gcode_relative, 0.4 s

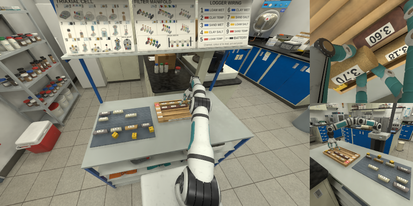R 751 -315 951, 5 0 -100, 100 -1 5, 33, tips 0 -27 146, 90 -30 145, 13 19 146, -14 19 145, -89 -29 145. Base. Camera 26 167 1664, 72 -14 -68, -18 -98 0

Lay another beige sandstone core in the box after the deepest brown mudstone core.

G91 G1 X0.2 Y0.3 Z0.2 A0.2 B0.0 C0.0 S18.6
M100 (middle) 1.2 -0.1 0.0
M100 (ring) -1.1 -0.1 0.0
M100 (base) 0.0 -39.8 0.0
